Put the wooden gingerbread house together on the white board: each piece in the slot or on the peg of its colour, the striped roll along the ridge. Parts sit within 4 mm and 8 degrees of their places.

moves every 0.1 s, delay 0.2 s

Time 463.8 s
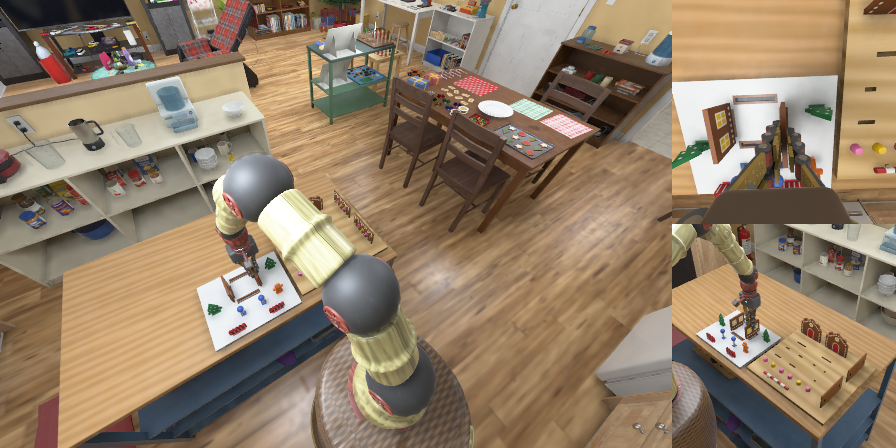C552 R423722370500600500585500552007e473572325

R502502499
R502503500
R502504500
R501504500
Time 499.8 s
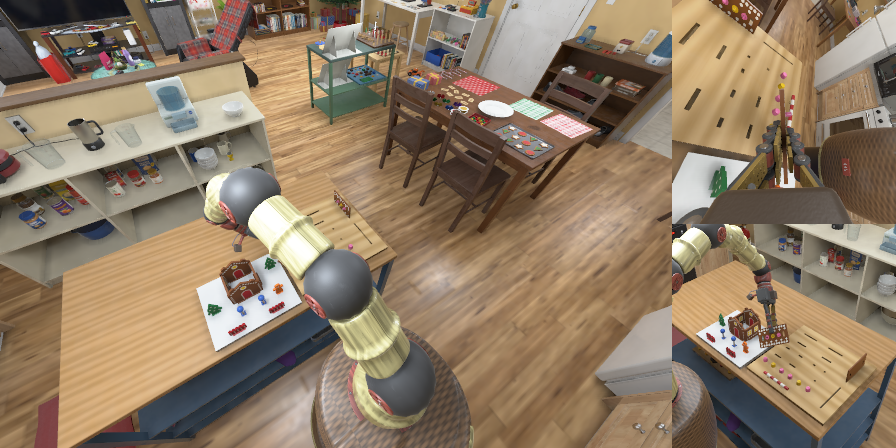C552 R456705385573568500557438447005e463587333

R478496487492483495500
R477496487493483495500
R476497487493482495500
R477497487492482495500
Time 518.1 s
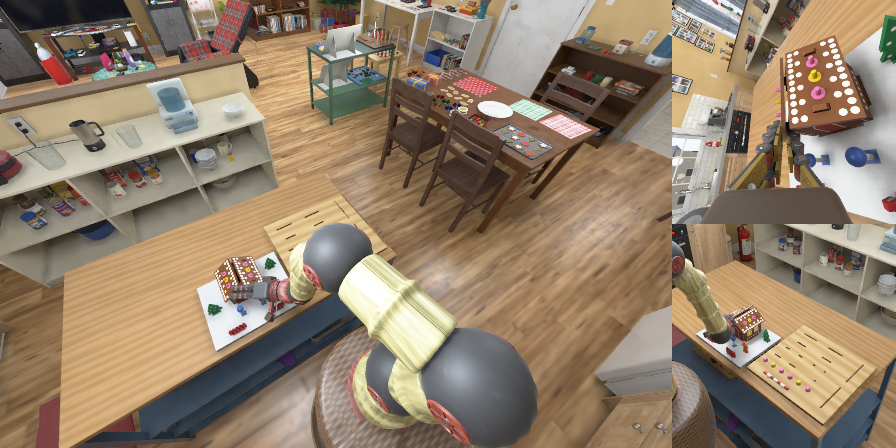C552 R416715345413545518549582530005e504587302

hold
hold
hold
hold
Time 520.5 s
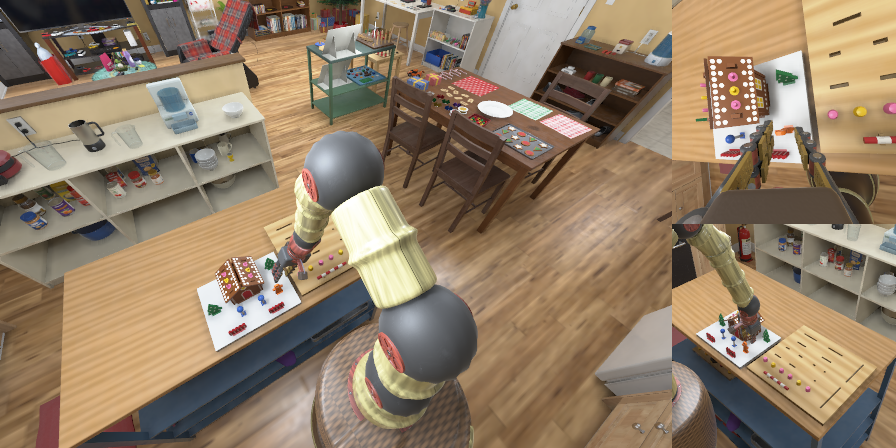C552 R454714364461592503584534543034e506558318

R515509516500496486500
R513511515501496487500
R512513514501497487500
R511515512500497488500
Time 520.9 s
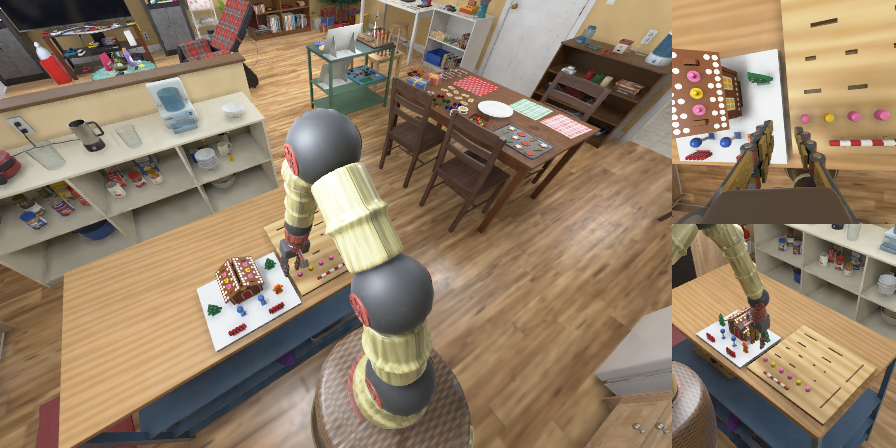C552 R461718371481598500586516548034e499556328

R509518510500497490500
R507520507501498492500
R504517504501499495500
R502512501
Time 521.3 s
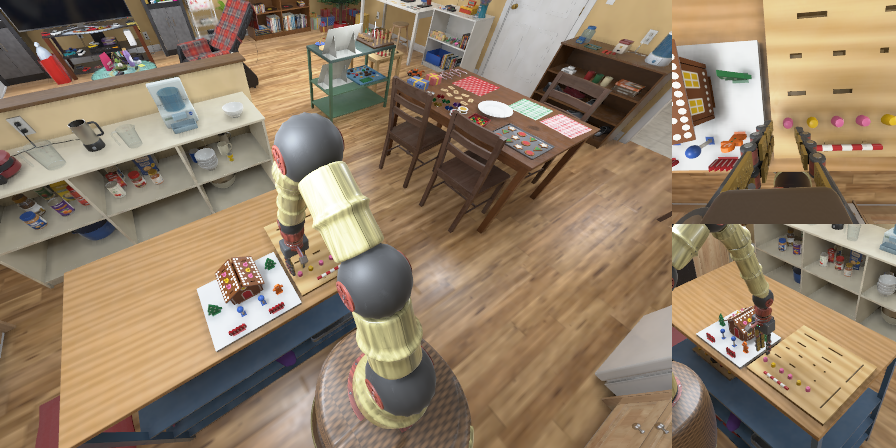C552 R465727376498600500585502552034e491564336

R502506500
hold
hold
hold
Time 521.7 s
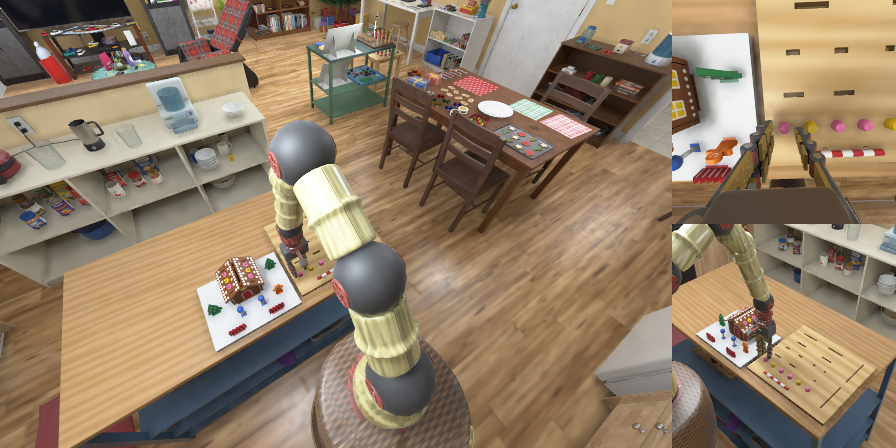C552 R466731376500600500585500553034e490566338

R501506499
R501513499500500500491
R501515498
R501512499
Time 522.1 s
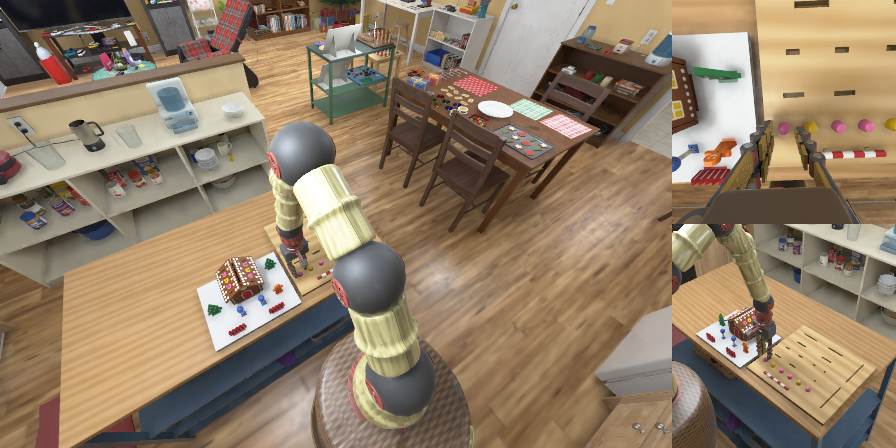C552 R465732377500600500585500552034e489567339

R502506499
hold
hold
R501498500500500500475
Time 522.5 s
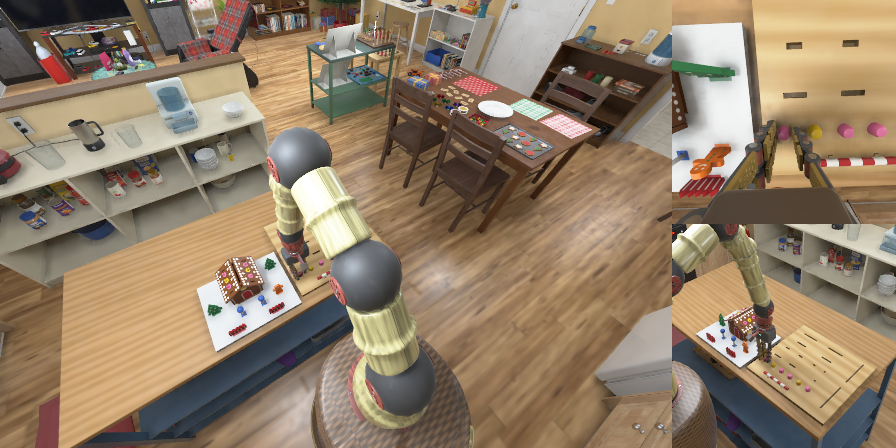C552 R466737376500600500585500553025e488571341

hold
hold
R501499499
hold
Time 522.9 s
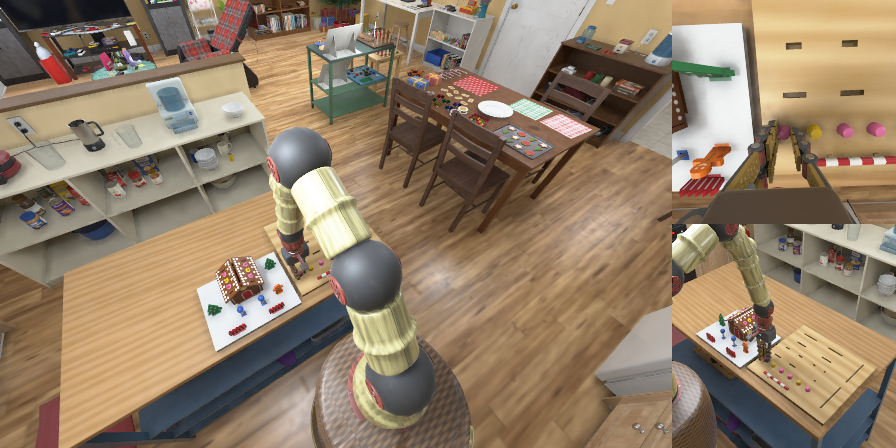C552 R466737376500600500585500552020e488571342

hold
hold
hold
hold
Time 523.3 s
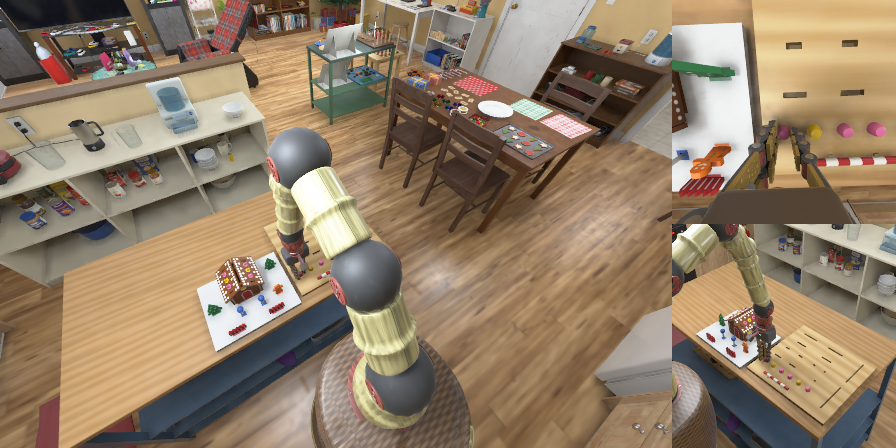C552 R466737376500600500585500553019e488571341

hold
hold
R500499499
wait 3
R501492500
R500484500
R496470499501500498500
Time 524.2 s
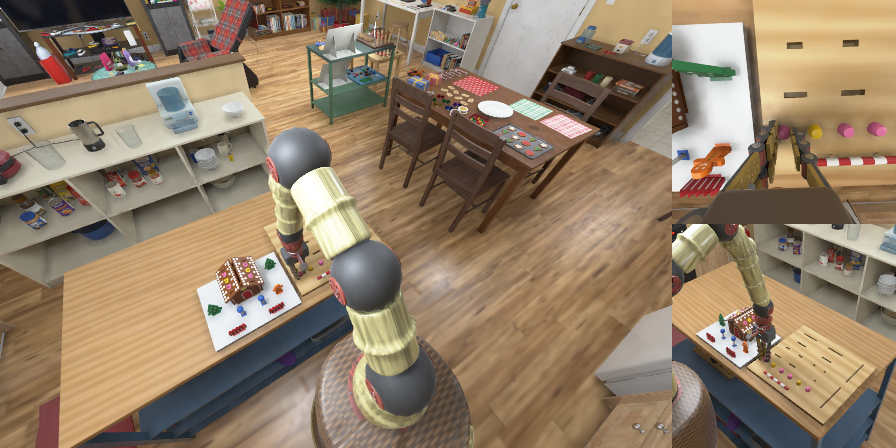C552 R465737376500600500585500552019e488571341

R491461496503500495500
R482456494504500493500
R473457492505500492500
R465462491505500491500
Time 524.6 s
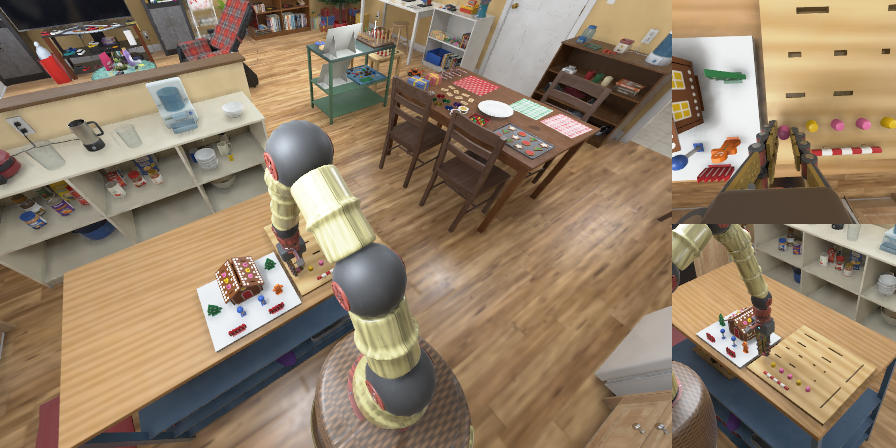C552 R463727375503600502585496553019e488564334

R461468489505500491500
R458474488505500492500
R456477488505500492500
R455481487505500492500
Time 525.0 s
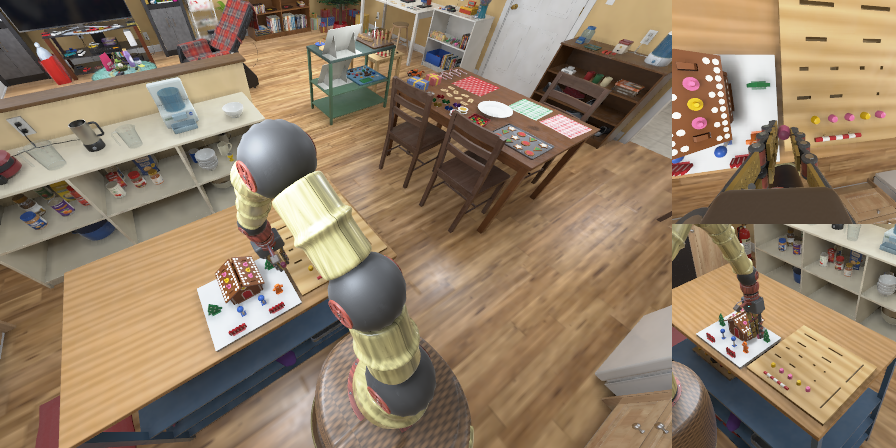C552 R447709372517598510583480552019e479557320

R454484487505500492500
R453486486505500493500
R453488486505500493500
R453490487505500492500
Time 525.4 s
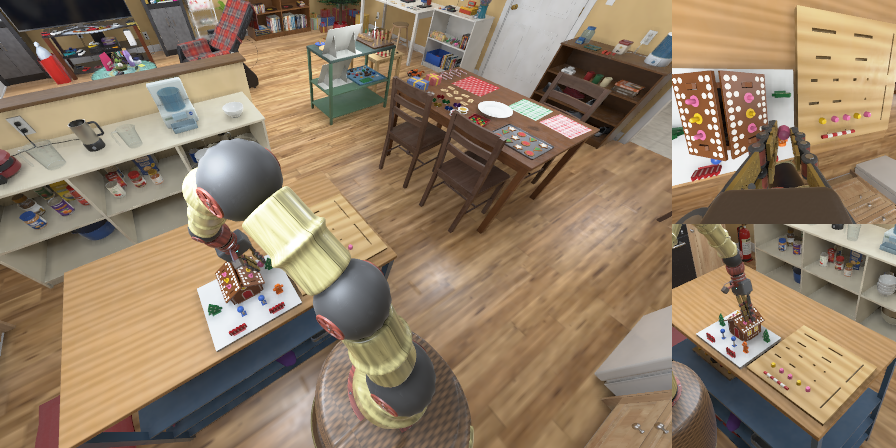C552 R430703367528595517580468550019e470560314

R453492487505500492500
R453495488505500493500
R456499490505499493500
R464507493504499494500
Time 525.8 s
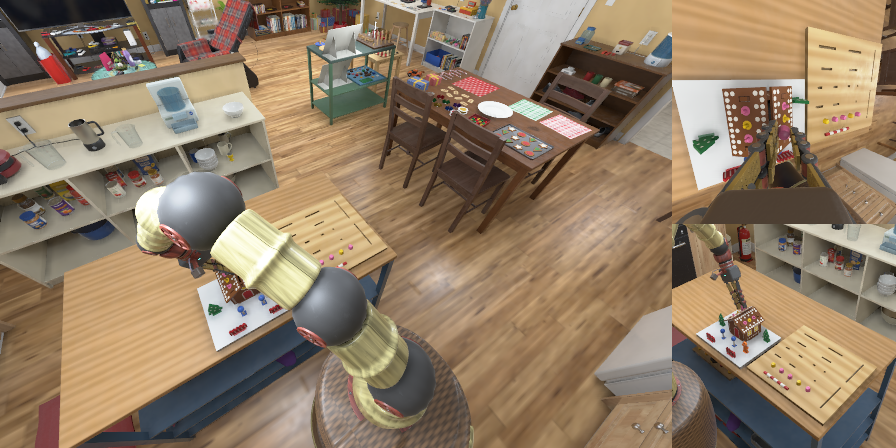C552 R407698361540588524575453546019e452573308

R474514497504500495500
R489519502503500497500
R501521506
R508517506500499500500
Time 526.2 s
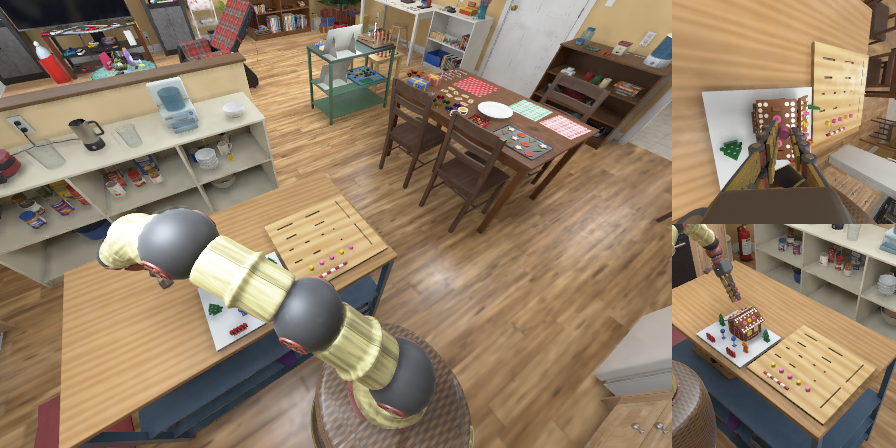C552 R393702359548583529570444543019e442588306

R509511504
R506504501500500500500
R502500500
hold
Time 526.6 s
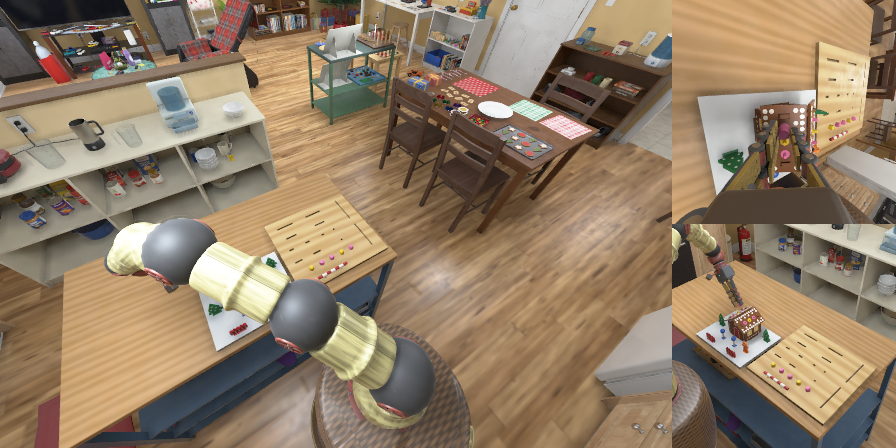C552 R395709361549582530570443543019e441591307

hold
hold
hold
R503498500
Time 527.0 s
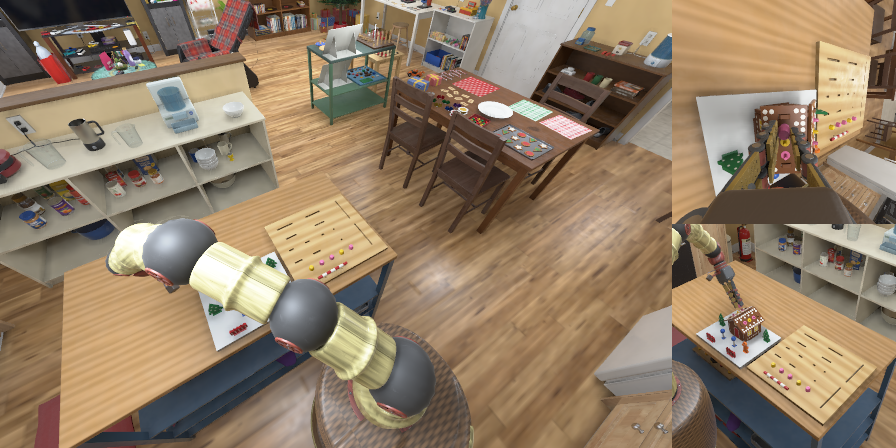C552 R394709361549582530570443543019e441591308

R503498500
hold
hold
R502499499
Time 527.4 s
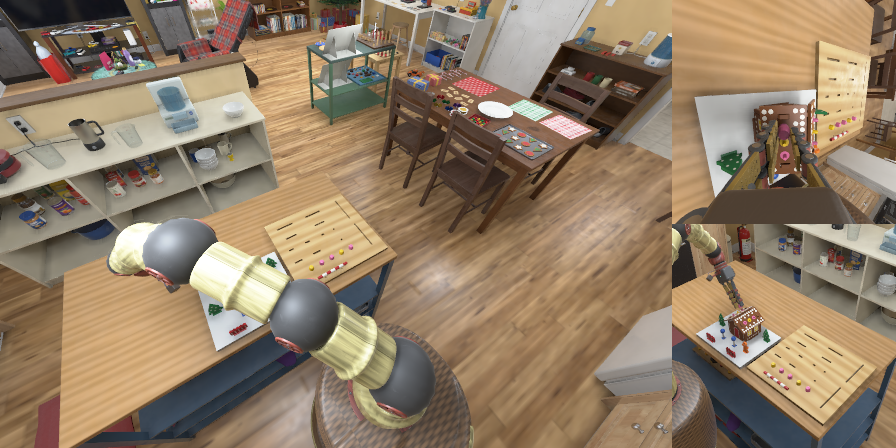C552 R395709361549582530570443543019e441591308

R503500499
R504500500500501501500
R504500501
R503500501
R503501500
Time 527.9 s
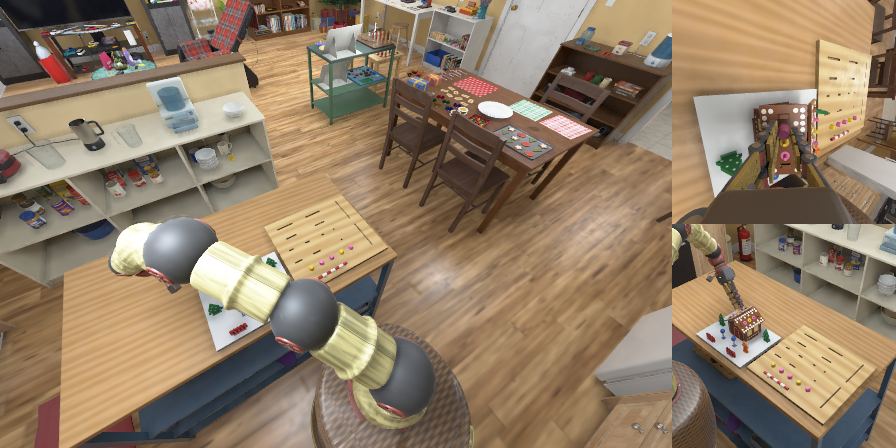C552 R396710361548582530570443543019e441591308

R503501500
R504502501
R505503502
R505503502
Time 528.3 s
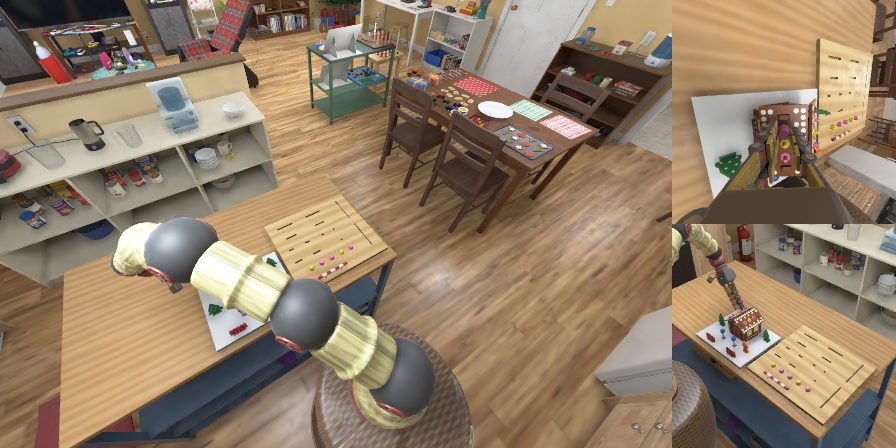C552 R396711361548582530570443543019e441591308

R504501501
hold
hold
R502499500500500500512
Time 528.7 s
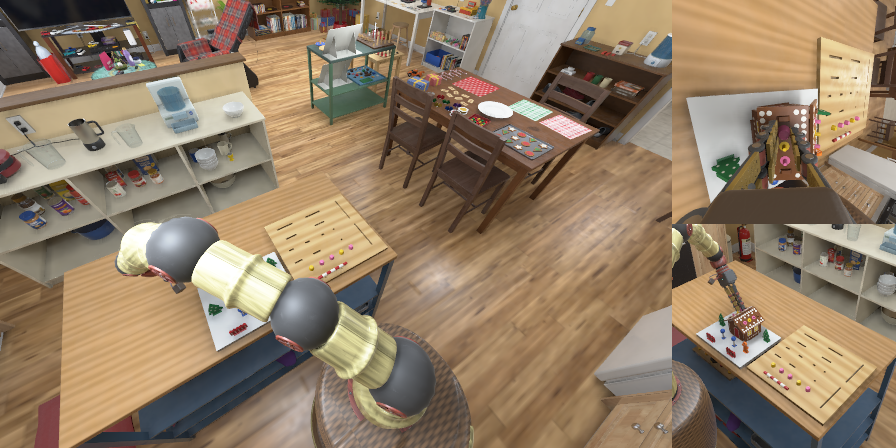C552 R397713362548582529570443543019e441591309

hold
hold
hold
hold
hold
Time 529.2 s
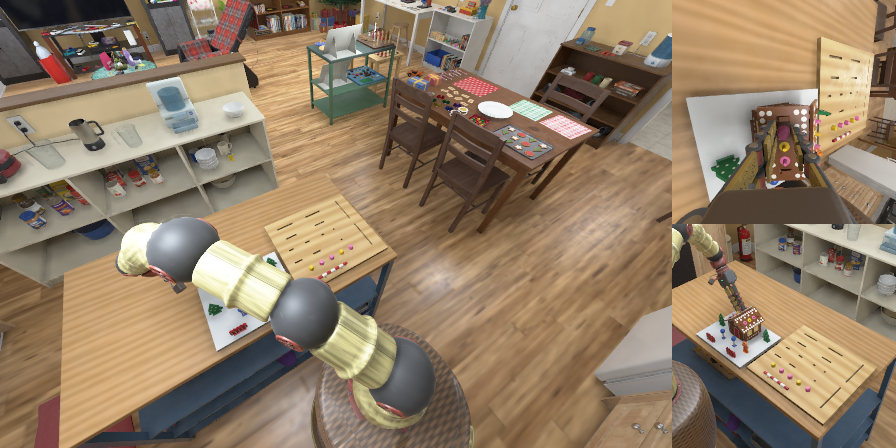C552 R397713362549582529570443543028e441592309

R501497499
hold
hold
hold
R498492498
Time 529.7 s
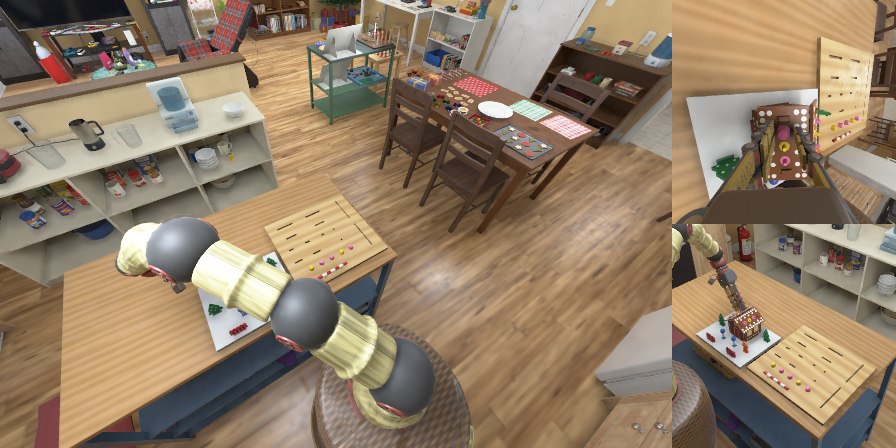C552 R397713362549582529570443543031e441592309

R495485495
R497477494
R504473495499500502503
R520475501497500504500
R538481507496500506500
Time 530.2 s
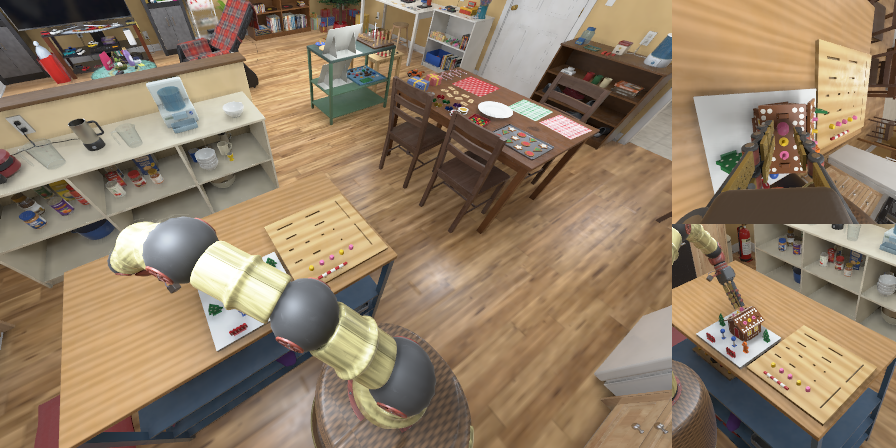C552 R396707360548582530571443543031e444586307

R550488513495500508500
R554492515495500508500
R554497515494500508500
R553500514494500508500
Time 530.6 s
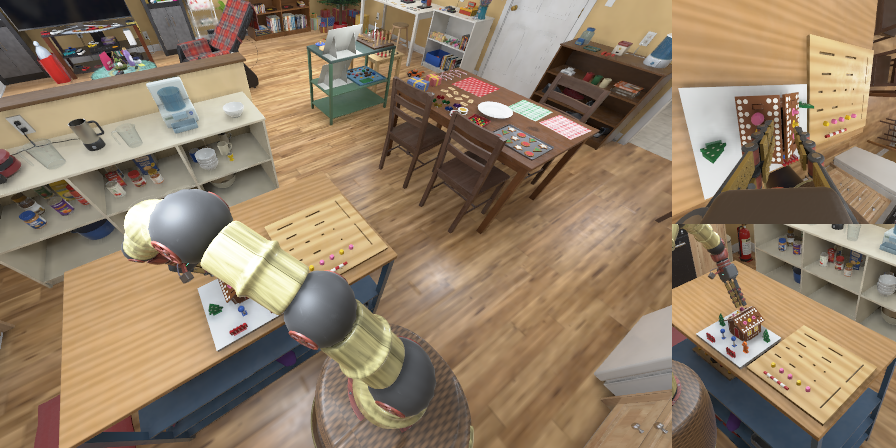C552 R408701363541588526575452545033e454573309

R553501515495501508500
R554502515495501508500
R554504515495500508500
R554506515495500508500
